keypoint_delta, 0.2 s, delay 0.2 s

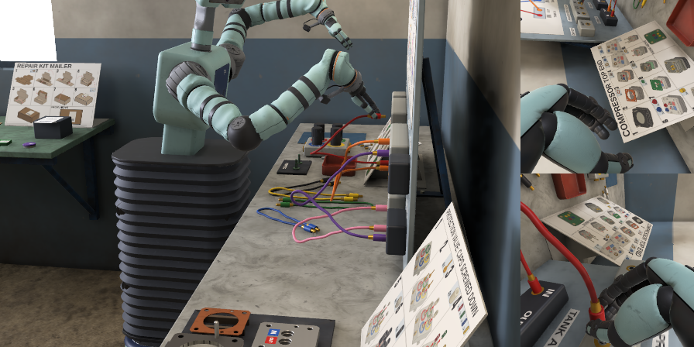R 304 384 1887, 62 78 -12, 19 0 98, 9, tips 12 27 104, 18 49 105, 4 48 105. L 310 272 2602, 61 79 10, -16 0 99, 27, tips 13 -19 104, 18 -59 105, 3 -59 105. Base. Camera 659, 0 28 96, 100 2 0

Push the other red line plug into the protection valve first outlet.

R512501492508499522501499505t501516495i500490497m500494498 L500500500500500504501500496t500501500i500500500m500500500
